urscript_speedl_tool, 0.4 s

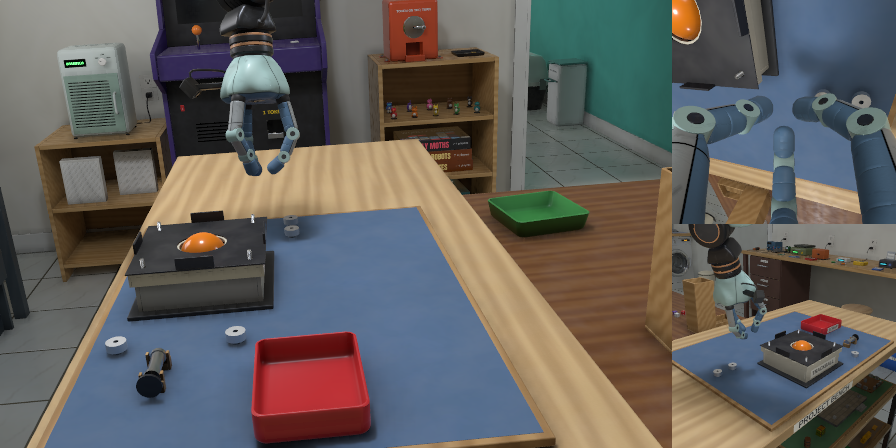R -121 263 956, 2 95 -31, 50 26 83, 18, tips 0 -18 146, 14 8 145, -15 8 145. Base. Camera 388, -2 35 94, 100 6 0

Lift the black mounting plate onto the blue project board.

speedl(in_tool([0.051, -0.085, 0.012, 0.29, -0.14, -0.64]), a=5)
rq_move(209)
set_thumb([0.000, 0.000, 0.000])
set_index([0.000, 0.000, 0.000])
set_middle([0.000, 0.000, 0.000])
set_base([0.000, 0.000, 0.000])
